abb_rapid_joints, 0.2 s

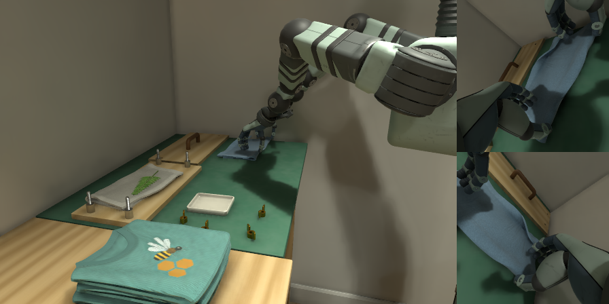R joints 119 12 9 83 -2 1 -24, 640 -208 38, 4 0 -100, 97 23 4, 43, tips 13 11 104, 18 67 105, 3 68 105, -11 68 102. L joints 110 -15 43 73 46 7 5, 587 -50 34, 3 0 -100, -100 -3 -3, 44, tips 12 -11 104, 17 -67 105, 4 -68 105, -10 -68 102. Torso joints 684. Base. Camera -43 856 378, 60 -74 -31, -77 -63 -1
T_ROB_R: MoveAbsJ [118.5,12.4,8.7,83.2,-1.5,1.2,-24.5], vmax, fine, tool0;
T_ROB_R: g_MoveTo 43.3;
T_ROB_R: Set_thumb [12.7,11.4,104.4];
T_ROB_R: Set_index [17.9,67.1,105.2];
T_ROB_R: Set_middle [2.9,67.5,105.2];
T_ROB_R: Set_ring [-10.6,67.5,101.7];
T_ROB_L: MoveAbsJ [110.2,-14.9,43.0,73.3,46.3,6.5,5.1], vmax, fine, tool0;
T_ROB_L: g_MoveTo 44.1;
T_ROB_L: Set_thumb [12.4,-10.8,104.4];
T_ROB_L: Set_index [17.3,-67.3,105.1];
T_ROB_L: Set_middle [3.5,-67.8,105.0];
T_ROB_L: Set_ring [-10.2,-68.4,102.5];
Set_torso [684.0];
Set_base [0.0,0.0,0.0];

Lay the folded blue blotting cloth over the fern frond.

T_ROB_R: MoveAbsJ [117.5,12.1,8.7,83.0,-1.3,2.2,-24.4], vmax, fine, tool0;
T_ROB_R: g_MoveTo 43.5;
T_ROB_R: Set_thumb [12.7,11.5,104.4];
T_ROB_R: Set_index [17.9,66.8,105.2];
T_ROB_R: Set_middle [3.0,66.9,105.2];
T_ROB_R: Set_ring [-10.5,67.3,101.8];
T_ROB_L: MoveAbsJ [108.4,-14.4,44.1,72.6,47.1,8.2,4.1], vmax, fine, tool0;
T_ROB_L: g_MoveTo 44.4;
T_ROB_L: Set_thumb [12.6,-10.7,104.4];
T_ROB_L: Set_index [17.8,-67.4,105.1];
T_ROB_L: Set_middle [3.6,-67.6,105.0];
T_ROB_L: Set_ring [-10.2,-69.1,102.4];
